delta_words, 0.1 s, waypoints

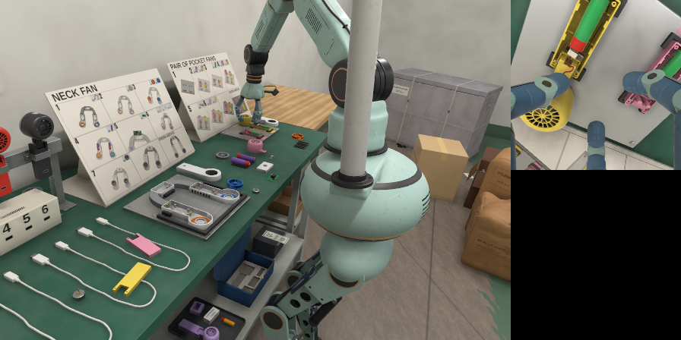R 19 458 1411, 0 100 1, -43 1 -90, 54, tips 0 -35 146, 31 17 146, -30 18 146. Base. Camera 1315, 4 44 90, 100 -8 0

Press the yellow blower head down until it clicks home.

R down 9 tipnear 1 tipleft 1t500499501i500500500m500500501 B500500500
